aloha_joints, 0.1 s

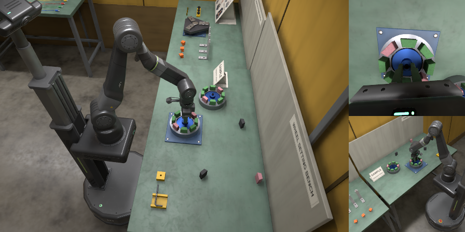R joints -23 31 102 0 47 -166, 462 103 944, 0 0 -100, -17 99 0, 20. Torso joints 478. Base. Camera 508 -704 1949, -8 63 -77, 99 13 0
[-0.408, 0.549, 1.779, -0.002, 0.813, -2.898, 0.18, 0.478, 0.000, 0.000, 0.000]

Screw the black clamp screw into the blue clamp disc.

[-0.408, 0.549, 1.779, -0.002, 0.813, -2.897, 0.12, 0.478, 0.000, 0.000, 0.000]
